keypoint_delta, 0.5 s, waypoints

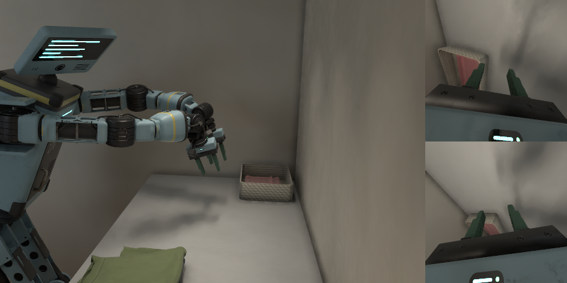R 6 495 1927, 35 90 26, -93 32 17, 50. L 36 494 2096, 33 94 4, -93 32 18, 50. Base. Camera 682, 1 20 98, 100 -3 0

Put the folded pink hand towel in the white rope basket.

R502501502499500499499500499 L502501502499501499499501499 B495496499
